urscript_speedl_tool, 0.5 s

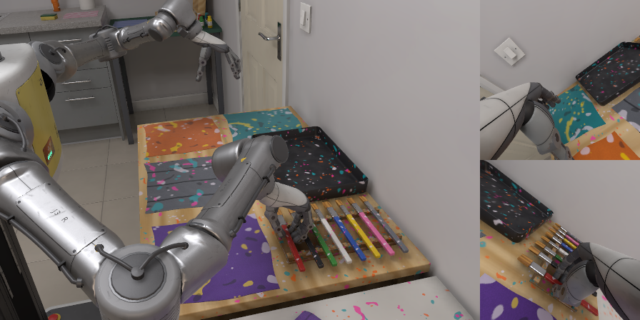R 80 597 724, 0 100 0, 98 0 21, 9, tips 17 40 133, 25 64 135, 6 65 134, -11 64 131. L -88 420 1284, 0 100 0, -97 0 -22, 104, tips 9 10 133, 25 -112 135, 7 -113 135, -11 -113 131. Base. Camera 1427, -2 49 87, 100 4 0

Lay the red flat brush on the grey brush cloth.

speedl(in_tool([0.001, -0.002, -0.024, 0.00, 0.00, 0.00]), a=5) # right
rq_move(255) # right
set_thumb([0.000, 0.000, 0.000]) # right
set_index([0.000, 0.000, 0.000]) # right
set_middle([0.000, 0.000, 0.000]) # right
set_ring([0.000, 0.000, 0.000]) # right
speedl(in_tool([0.000, 0.000, 0.000, 0.00, 0.00, 0.00]), a=5) # left
rq_move(0) # left
set_thumb([0.000, 0.000, 0.000]) # left
set_index([0.000, 0.000, 0.000]) # left
set_middle([0.000, 0.000, 0.000]) # left
set_ring([0.000, 0.000, 0.000]) # left
set_base([0.000, 0.000, 0.000])
